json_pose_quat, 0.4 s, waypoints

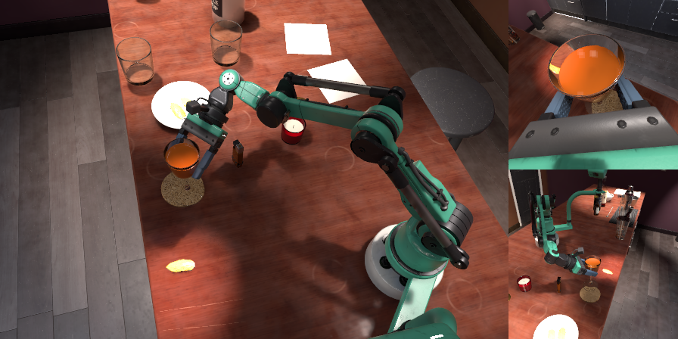R 451 96 131, 5 85 -53, 100 -6 0, 53. Camera 162 415 810, 22 -48 -85, -86 -50 6
{"arm": {"position": [0.451, 0.096, 0.131], "rotation": [0.332, -0.637, -0.599, -0.353], "gripper": 0.053}}

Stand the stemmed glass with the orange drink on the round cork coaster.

{"arm": {"position": [0.476, 0.086, 0.124], "rotation": [0.324, -0.650, -0.585, -0.361], "gripper": 0.049}}
